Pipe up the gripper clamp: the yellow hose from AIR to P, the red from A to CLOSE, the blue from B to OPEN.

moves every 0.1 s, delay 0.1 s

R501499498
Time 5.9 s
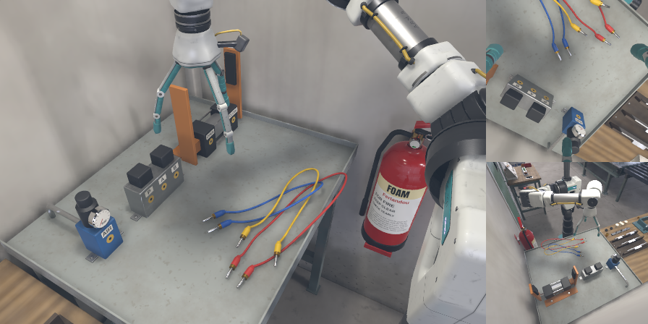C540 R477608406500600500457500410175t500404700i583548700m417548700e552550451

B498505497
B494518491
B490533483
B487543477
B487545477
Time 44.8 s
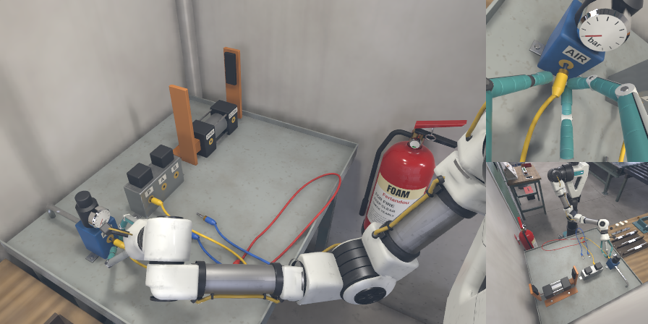C540 R423676387444566550558488581014t500472698i506503700m495502702e551651347

Rm499501498
Rt500500501i497499499m504498498
Rt500502501i496498499m501499499
Ri496498500
R500499498t500504500
Rt500504500
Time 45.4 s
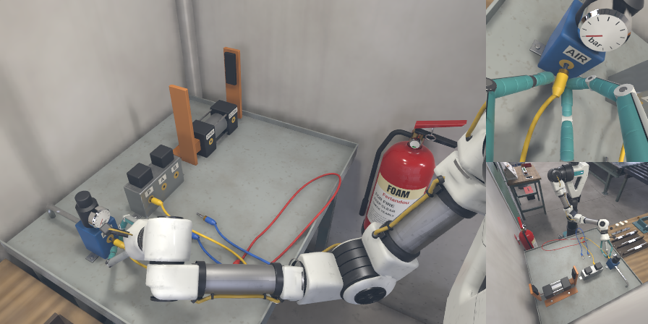C540 R423676387444566550558488581011t500476699i505502700m494503700e551651347

Rt500504500i498499499
Rt500499500
R500499498t500509497i484491493m515491493
Rt500521493i471483484m528484485
Rt500529489i462478476m537478477
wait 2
Rt500537484i452472465m547473466
R500498499t500539483i449471462m550471463
Rt500539482i449470461m550471462
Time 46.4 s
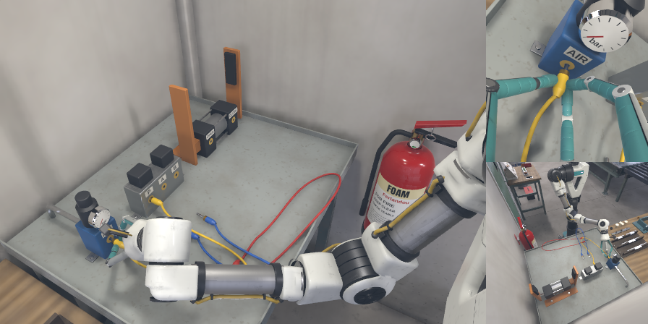C540 R423676387444566550558488581006t500480697i503502699m496503699e551651347

R499498499
Rm550470462
R498499500
R497499501499500501500
R496499502498500501500
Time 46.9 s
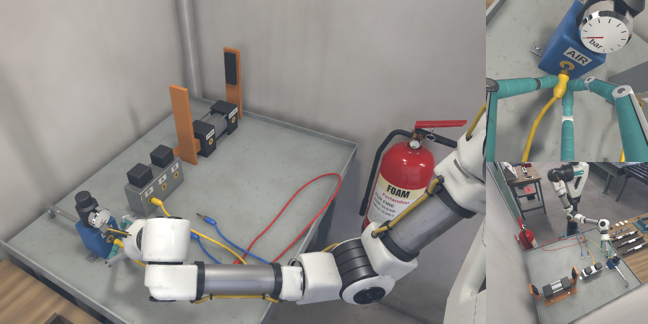C540 R423677387444566550558488581005t500482696i502503699m496503699e550650347

R495499503495500503500e498499506
R495499504492500505500
R495499506489500507500t500537484
R495499506486500509500
R494499507485500510500
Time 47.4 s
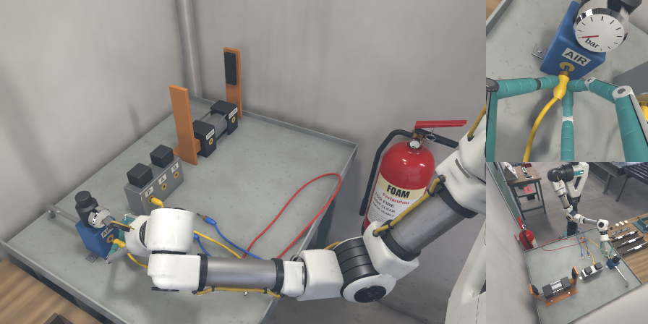C540 R422677387440568542558501581005t500482696i502503699m496503699e551651348

R494500507485500510500
R493500507487501509500
R491500508489501507500
R489500508493501505500
R489500507
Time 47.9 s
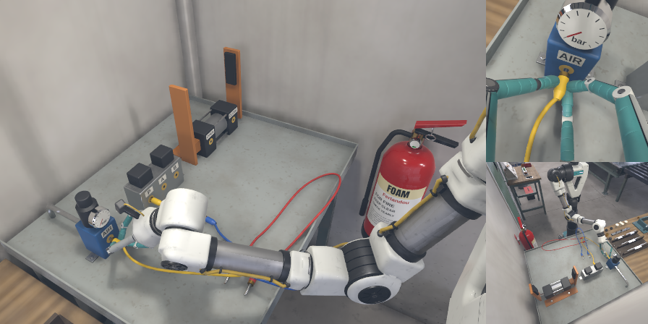C540 R420677388433568530557521579005t500482696i501503699m495504700e553652348

R492499505
hold
Rt500537484
hold
hold
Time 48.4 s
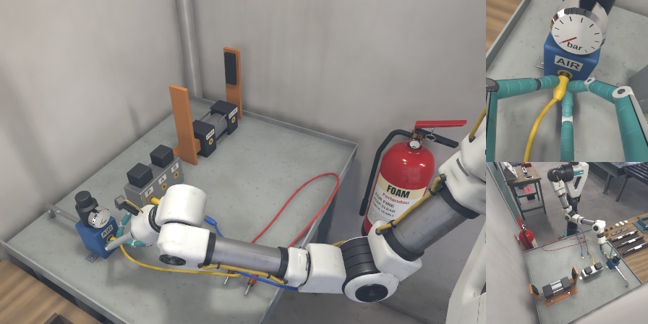C540 R420677389433568529557522579005t500483696i501503699m495504700e553652349

hold
hold
hold
hold
hold
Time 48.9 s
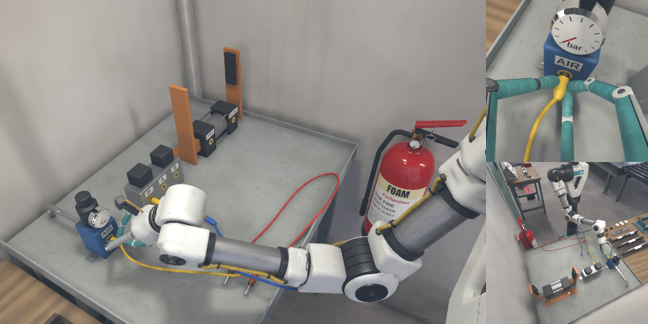C540 R420677389433568529557522579005t500483696i501503699m495504700e553652349

R498500502
R502500500e504502503
R503500500
R503500500
hold
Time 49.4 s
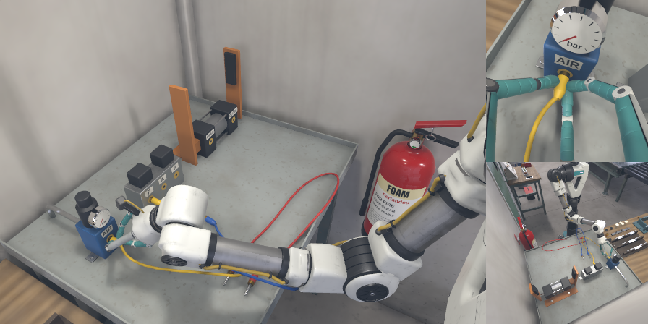C540 R420677389432568530557523579005t500482696i502503699m495503700e554652349

R502500500500500500500
Rm551470461
hold
hold
hold
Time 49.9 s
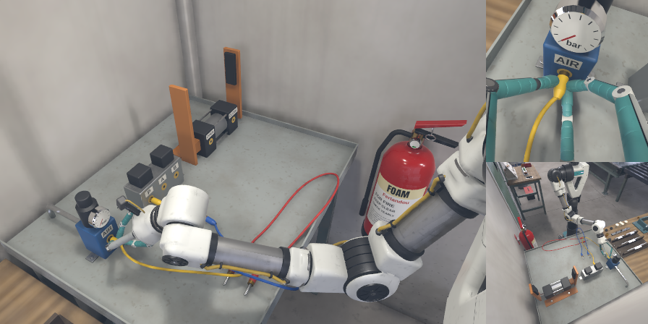C540 R420677389432567529557523579005t500482696i502502699m495503699e554653349

hold
hold
hold
hold
hold
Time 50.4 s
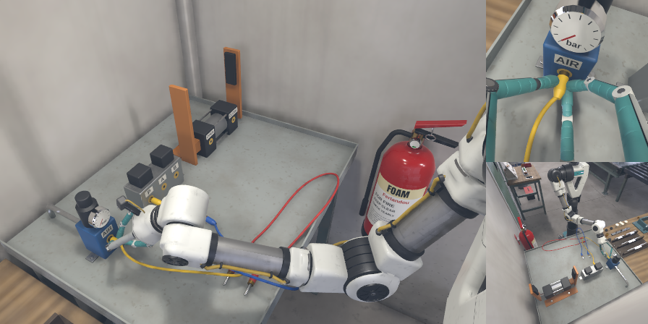C540 R420677389432567529557523579005t500482696i502502699m495503699e555653349

hold
hold
hold
hold
hold
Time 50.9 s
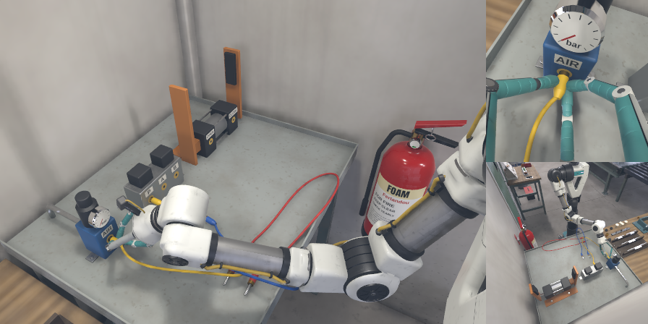C540 R420677389432567529557523579005t500482696i502502699m496503699e555653349

hold
hold
hold
hold
hold
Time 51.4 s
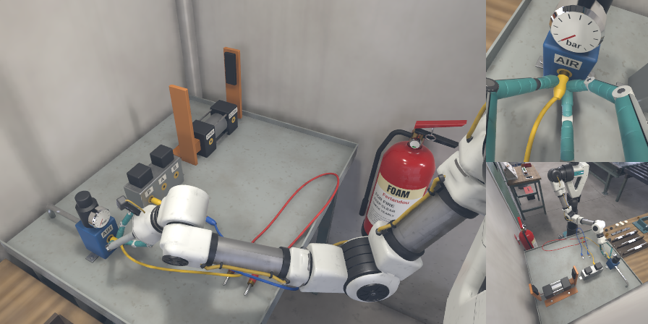C540 R420677389432567529557523579005t500482696i502502699m496503699e555653349

hold
hold
hold
hold
Rt500508497i477485487m523486488
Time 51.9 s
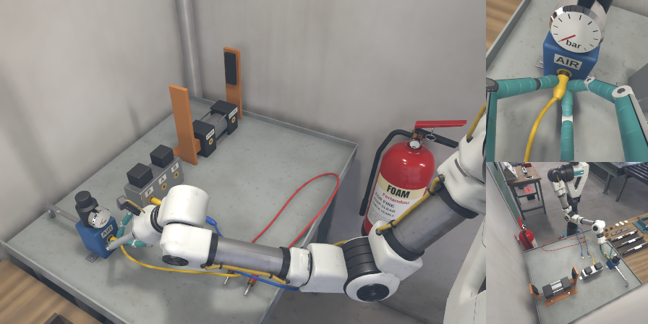C540 R420677389432567529557523579005t500482696i502502699m496503699e555653349

Rt500486500i504501500m499500500
Rt500484500
Rt500483500
Rt500496501
Rt500504502
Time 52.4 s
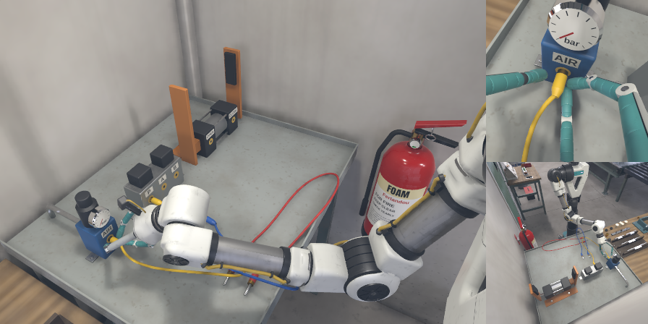C540 R420677389432568529557523579021t500463696i506503699m494503700e555653349

Rt500507503
hold
Rt500501501
hold
hold
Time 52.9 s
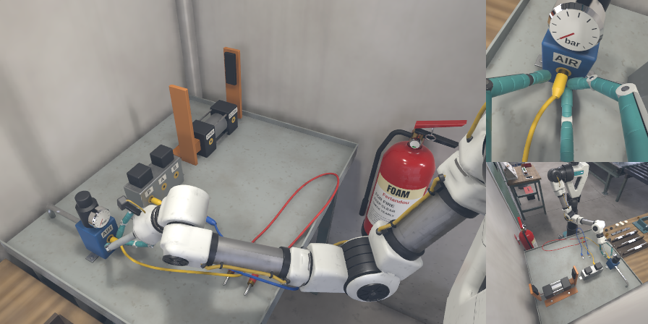C540 R420677389432568529557523579017t500469699i506503699m494503700e555653349

R501498498
R504494497
R509488495
R515478492
R522471488m501499499
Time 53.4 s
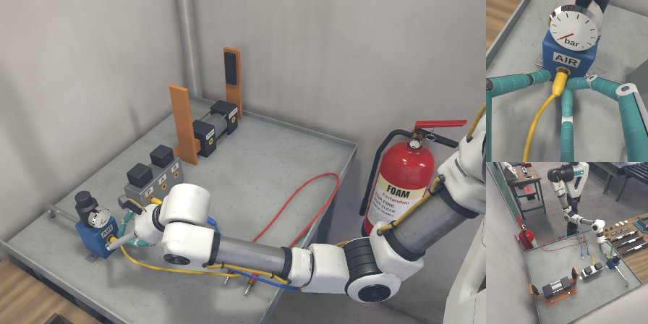C540 R423675388432568529557523579017t500469699i506503699m494504700e556653348

R529468485500499500500
R535469483501496499500m501500500e520509495
R542476486502489498500e530512508
R548483492504480498500e539514525
R551489501505472497500i499500500e547513541
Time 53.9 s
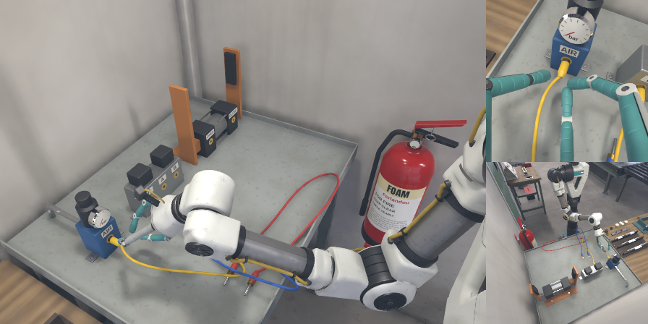C540 R436664383431568524549521584017t500469699i506503699m494503700e565657348

R553491507506467497500e551509555
R552492512507465498500e553503564
R552493514507464498500
R551493516507463499500
R551493517507463500500
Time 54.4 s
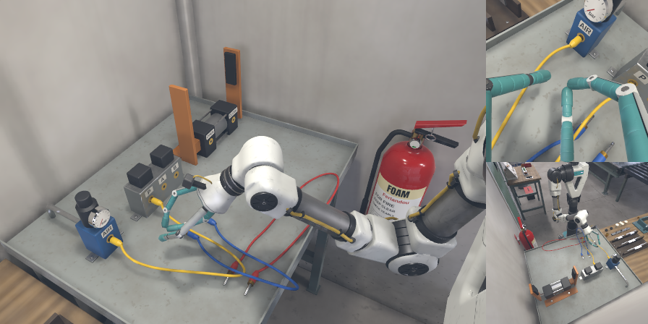C540 R455662386427569501512512599017t500469699i506503699m494503700e582659366

R551493518507463501500
R550493518506463501500
R550493518506463502500
R549493519506463502500
R549494518506463503500
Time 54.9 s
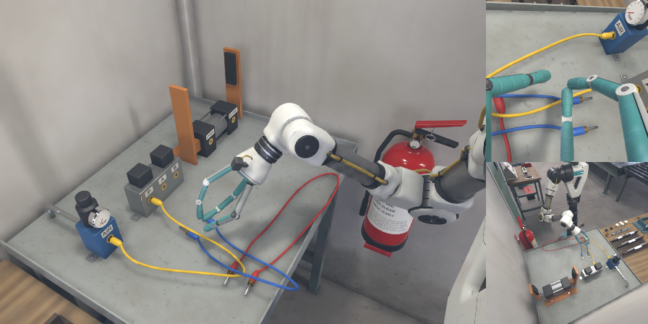C540 R477660392435569469458501591017t500469699i506504699m494503700e606648397

R549496518505463504500
R548500516505464505500
R544504514504464505500e519473528
R533512507504467505500
R519519501503471505500
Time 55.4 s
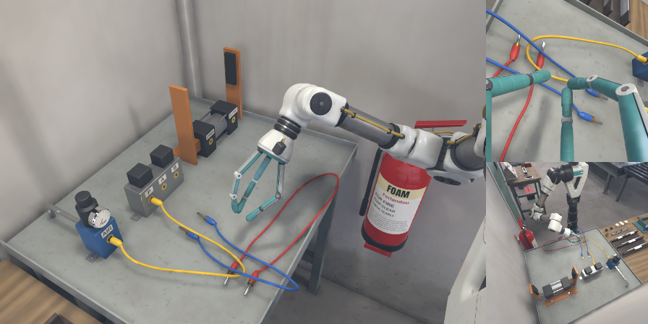C540 R496661397452569446421491560017t500469699i506504699m494503700e616636411

R507520496502479503500
R501517495501487502500
R499510495
hold
hold
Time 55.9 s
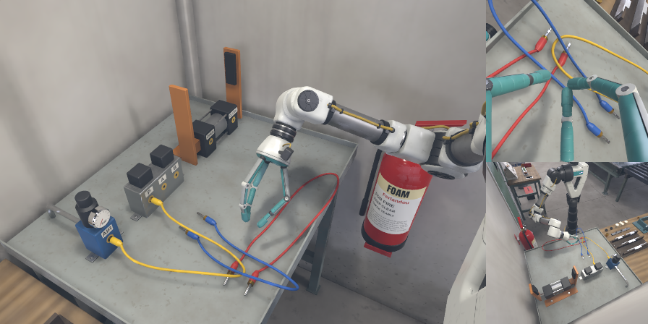C540 R498668395460568438411488544017t500469699i506504699m494503700e613636412

hold
hold
R505499504502503498500
R511500509503507496500
R522500517505512494500
R530501524506516493500
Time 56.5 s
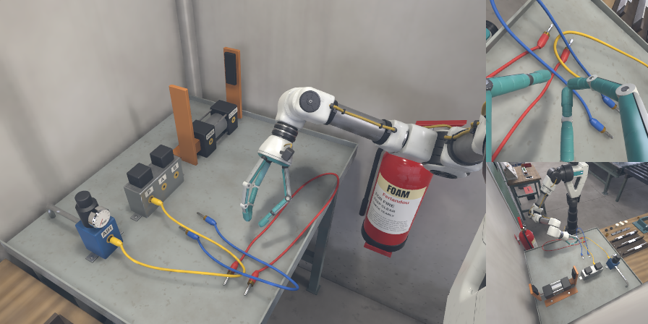C540 R500668397460570442413489547017t500469699i506504699m494503700e615635412

R537501529508518492500e544486496
R540501532508519492500
R542502533507520491500
R543502534507520490500
R542503535506520490500
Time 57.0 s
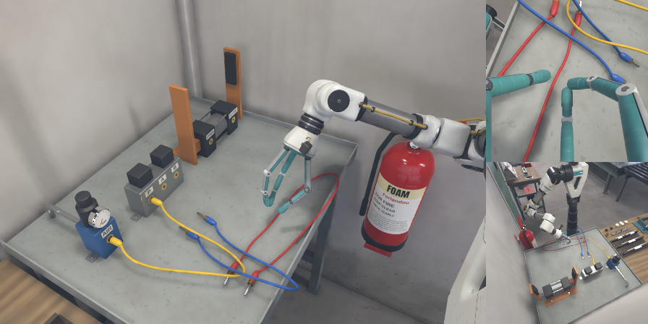C540 R514670411455580460426492567017t500469699i506504699m494503700e631630411

R542503535506520490500
R541505535505520489500
R541507534505519489500e523493489
R539513534504518490500
R537519532503516491500
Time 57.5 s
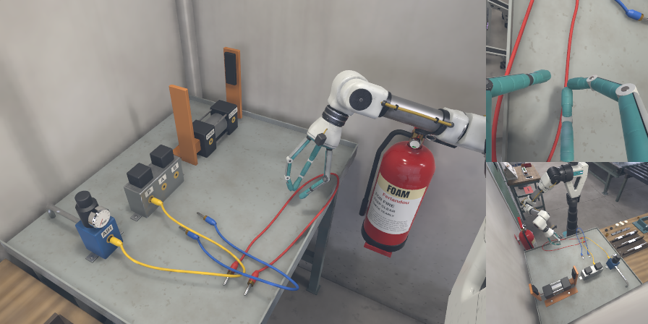C540 R532673428459589479448496585017t500469699i506504699m494503700e645625406

R531526527502511493500
R525530522501507495500
R517528515
R511522510501502499500
R509513509501504500500
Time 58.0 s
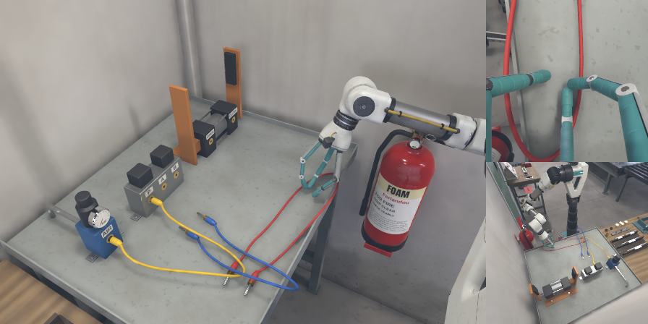C540 R542684437463591484457498590017t500469699i506504699m494503700e648625403

R509506511500508501500
R512502517500514502500
R514500522500518502500
R515500525500521502500
R514500527500522502500
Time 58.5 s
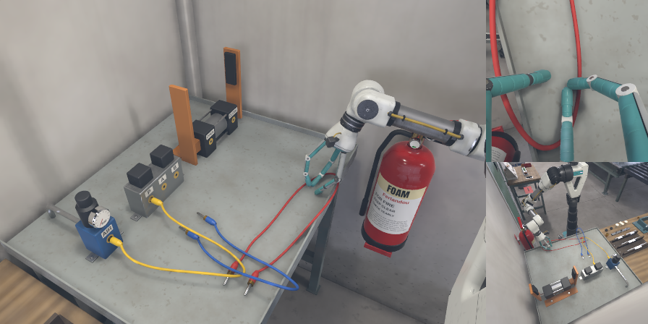C540 R546686445459591491474498596017t500469699i506504699m494503700e651628398

R513500529500522503500
R512500529500522503500
R512499530500522503500
R511499530501522503500
R509499531501522503500m499501500
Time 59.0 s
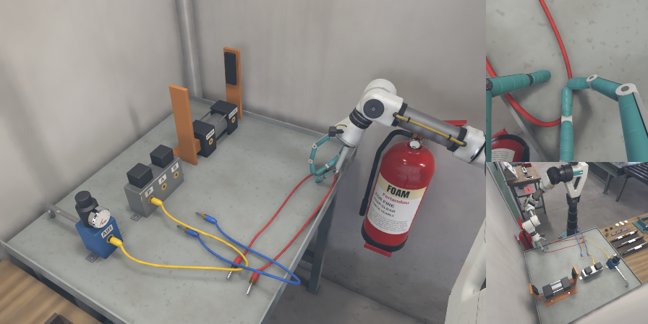C540 R551687458454589503504498600016t500469699i506503699m495503699e650632392

R507499532501522503500
R506499533501522502500m499501500
R505499533501522502500
R504499534502523502500
R503499534502523503500
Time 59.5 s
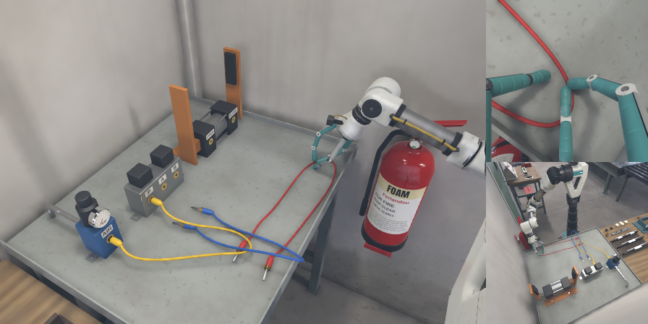C540 R553686473454587518534498594016t500469699i506503699m495501699e646637390

R501499534502522502500
R500499532502520502500
R499499527502517502500
R500499520501513501500
R500499512501508501500
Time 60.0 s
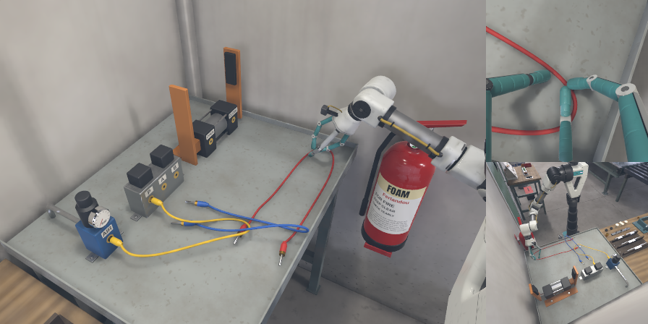C540 R554686486458585531557498582016t500469699i506504699m495501699e638641391

hold
hold
hold
hold
hold
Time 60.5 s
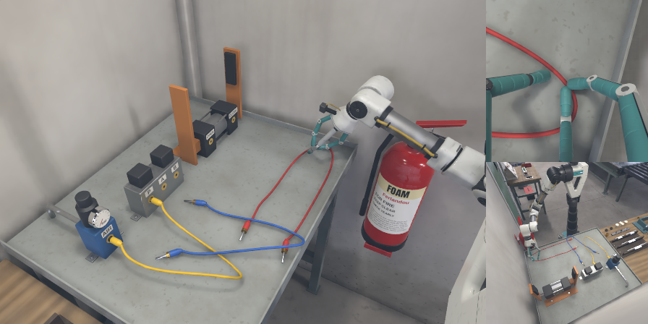C540 R554686488459585533560498580016t500469699i506504699m495501699e637642391

hold
hold
hold
hold
hold
hold
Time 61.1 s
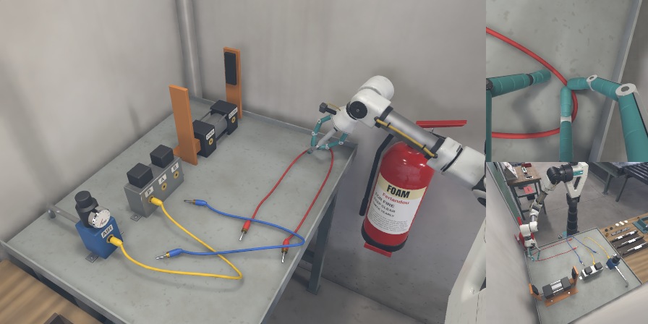C540 R554686488459585533560498580016t500469699i506504699m495501699e637642391

hold
hold
hold
hold
hold
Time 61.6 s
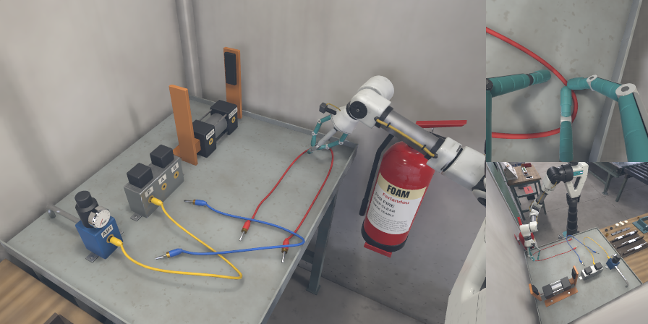C540 R554686488459585533560498580016t500469699i506504699m495501699e637642391

hold
hold
hold
hold
hold
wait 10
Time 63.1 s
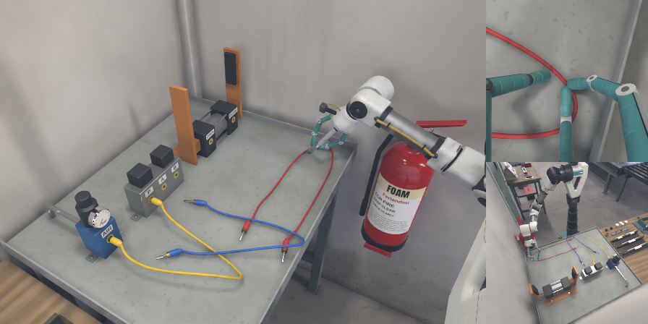C540 R554686488459585533560498580016t500469699i506504699m495501699e637642391

hold
hold
hold
hold
hold
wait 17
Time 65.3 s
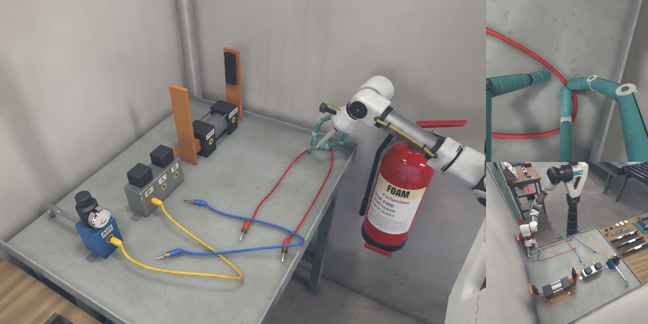C540 R554686488459585533560498580016t500469699i506504699m495502699e637642391

hold
hold
hold
hold
hold
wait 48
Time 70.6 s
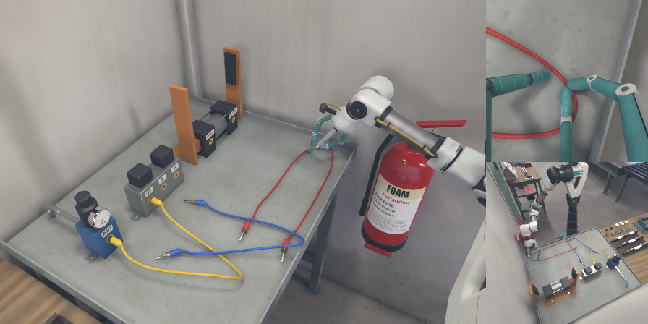C540 R554686488459585533560498580016t500469699i506504699m495502699e637642391

hold
hold
hold
hold
hold
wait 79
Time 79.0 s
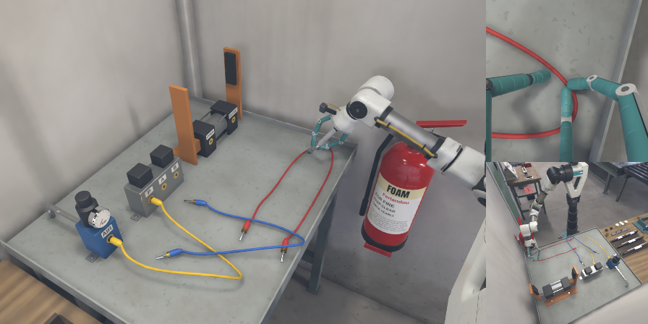C540 R554686488459585533560498580016t500469699i506504699m495502699e637642391

hold
hold
hold
hold
hold
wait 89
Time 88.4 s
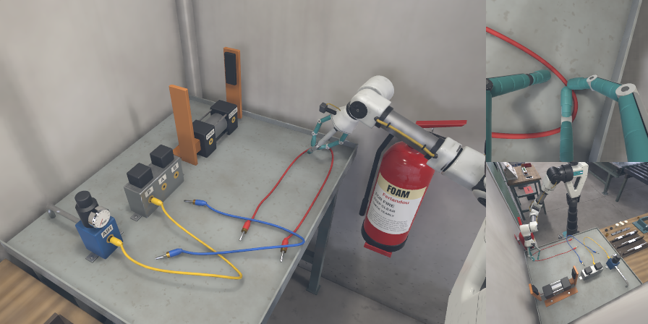C540 R554686488459585533560498580016t500469699i506504699m495502699e637642391

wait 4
R497490497501495501500
R494480492502489502500
R487468479502481503500
R479463464503475504500
R469466448503470506500
R463476436502468506500
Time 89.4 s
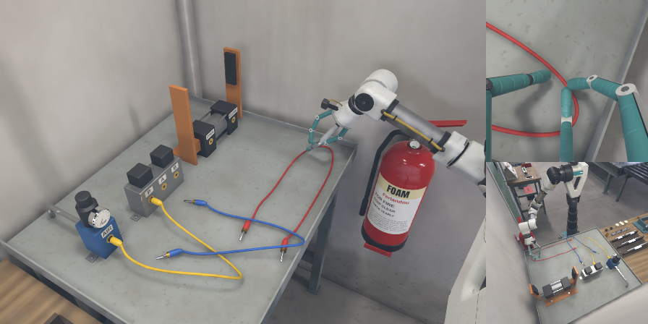C540 R549677480450583526542497591017t500469699i506504699m494503699e642638392

R460484430502467507500e513493497
R458491427501467507500
R457494427500466508500
R458496426499466508500
R459497425499466508500
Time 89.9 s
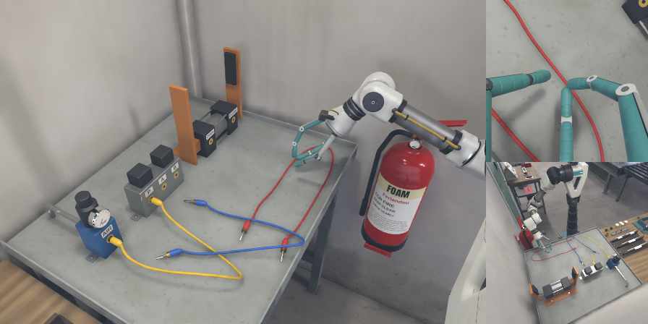C540 R532672452436577502499497600017t500469699i506504699m494503699e645636391

R460498424498467508500
R463498423498468507500
R467498422497470506500
R473498420497475505500e489506502
R479499419498481504500e492510493
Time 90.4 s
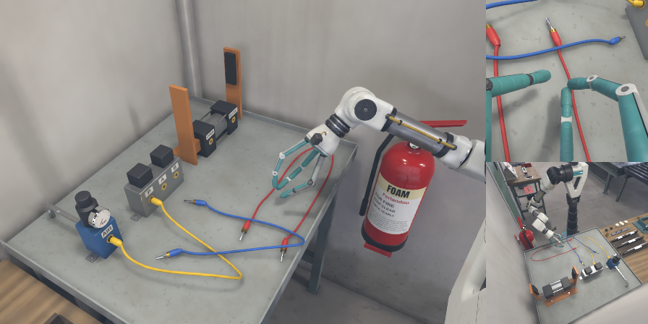C540 R517671419435571472457497590017t500469699i506504699m494503699e642637395

R484499423498488503500e497512483
R489499431e500512479
R493498446e502510480
R496498461
R498498477
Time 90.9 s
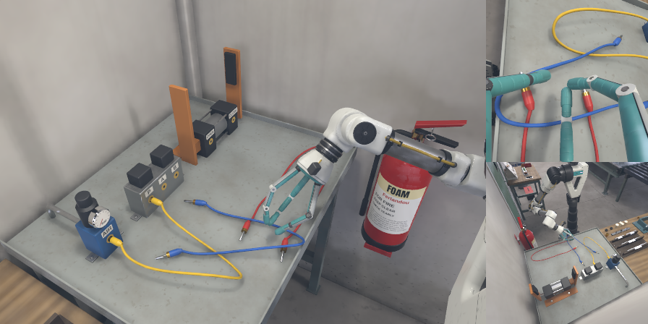C540 R511671392438568462445497584017t500469699i506504699m494503699e641642388

R499499488
hold
hold
hold
R496504498501501500500
R491509497501503499500
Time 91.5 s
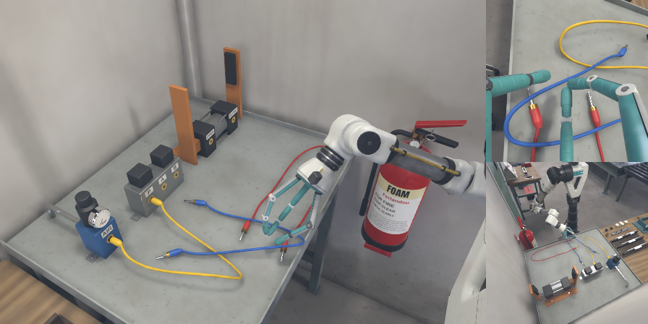C540 R511671388438568462445497584017t500469699i506504699m494503699e641642386

R486516495501506499500
R484521495501507499500
R487524495501507499500
R490524495501506499500
R494520497
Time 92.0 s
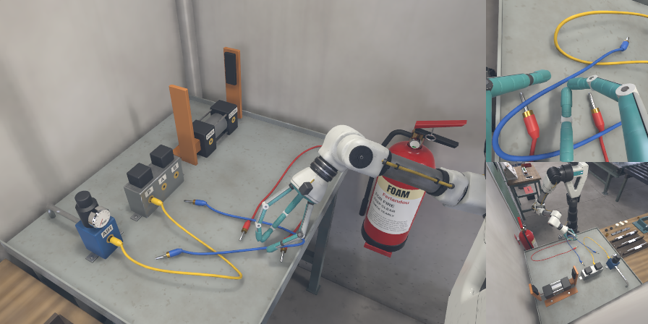C540 R506677387436569466451497587017t500469699i506504699m494503699e638646382

R497515498
R499508498
hold
hold
R500500499
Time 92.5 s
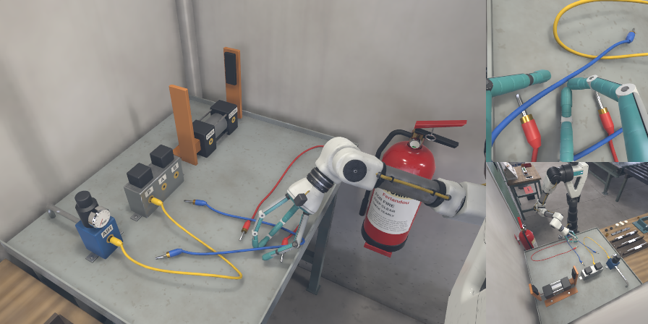C540 R505684387435570469454497589017t500469699i506504699m494503699e637648379

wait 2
Rt500501500i499499500m501500500
Rt500505500i496498500m504498500
hold
Rt500505500
Rt500505500
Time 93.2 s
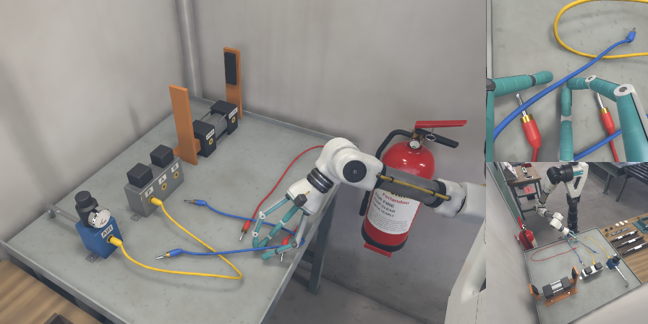C540 R505684387435570469454497589012t500474699i505502700m495502700e637648379

Ri497499499
Rt500504500
R500498498t500504500
R500493498t500504500
R499486497500499500500t500504500i494497499m506498499
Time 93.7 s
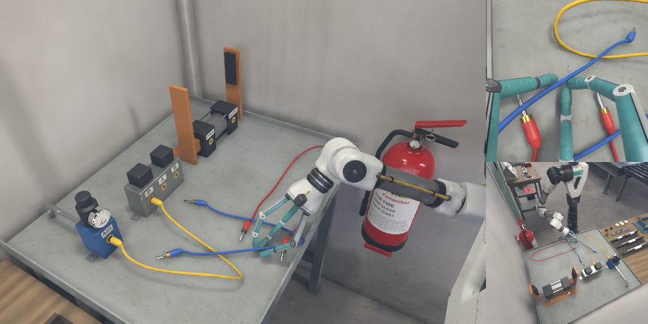C540 R505684387435570469454497589007t500481699i505502700m495501700e637648379

R497476494500498500500t500504500
R495469488500497500500t500504500i494497499m506498499
R490469478500497500500t500504500
R486474467500497500500t500504500e483507500
R483482460500497500500t500505500e479512493
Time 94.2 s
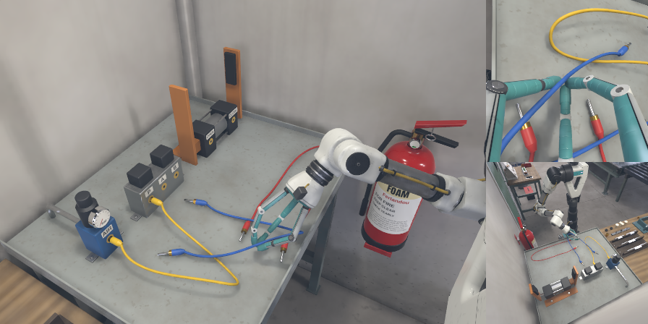C540 R503675384436570467452497587002t500487699i505501701m495500701e635647382

R481488455500497500500t500505500e478513488
R480493454500496500500t500505500e477514486
R480496453t500506500e477513484
R480499453500496500500t500507499m504500498e477513483
R480502453500497500500t500507499
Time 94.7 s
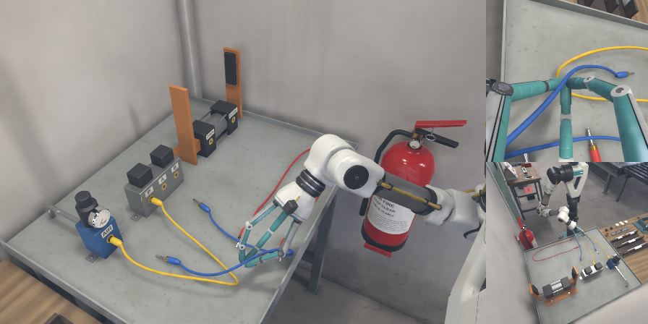C540 R495671365438570464447497585000t500492701i505503702m495501701e623654376

R481506453500496500500t500508499
R481510455m504498499
R484517462500497501500t500507497i489492495m510494496
R487523470500497501500t500513494i482487491m517490492
R492523480500497500500t500517492i477484488m523487489
